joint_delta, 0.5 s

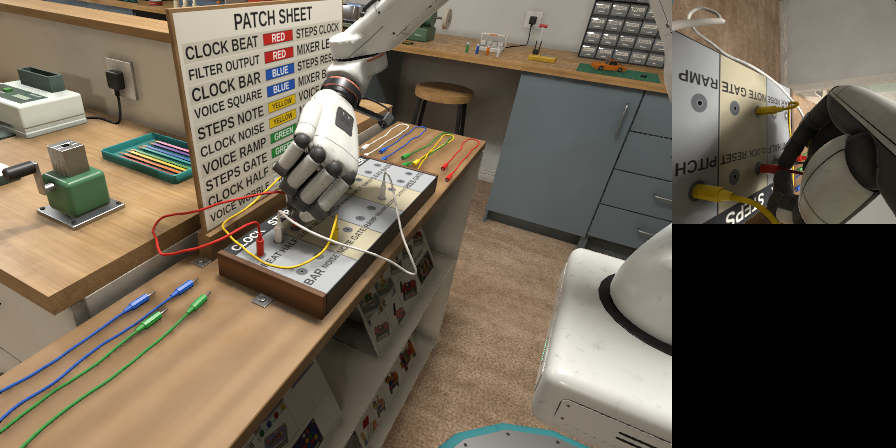R joints 13 29 104 -105 -90 21, 584 75 68, 43 43 -80, -71 70 0, 0, tips 24 52 154, 26 76 157, 9 62 94, -14 58 84, -30 58 76. Torso joints 459. Base. Camera 234 579 421, 40 -76 -51, -87 -50 6

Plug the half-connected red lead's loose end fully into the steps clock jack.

R500510501499509488500t501504499i501496498m500500504r500500503l501499503
